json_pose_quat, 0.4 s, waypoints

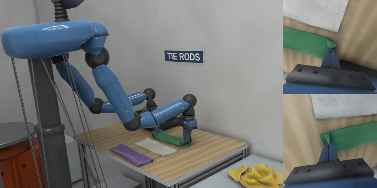R 499 -339 898, 0 18 -98, -4 98 18, 5. L 490 -100 898, 1 -17 -98, -4 98 -17, 4. Base. Camera -689 -1557 1544, 59 78 -22, 78 -61 -9
{"right": {"position": [0.499, -0.339, 0.898], "rotation": [0.001, -0.019, 0.996, 0.089], "gripper": 0.005}, "left": {"position": [0.490, -0.100, 0.898], "rotation": [0.001, -0.019, 0.996, -0.087], "gripper": 0.004}, "base": [0.000, 0.000, 0.000]}

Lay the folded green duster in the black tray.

{"right": {"position": [0.520, -0.322, 0.985], "rotation": [0.131, -0.020, 0.988, 0.085], "gripper": 0.004}, "left": {"position": [0.515, -0.081, 0.982], "rotation": [0.133, -0.001, 0.987, -0.089], "gripper": 0.005}}
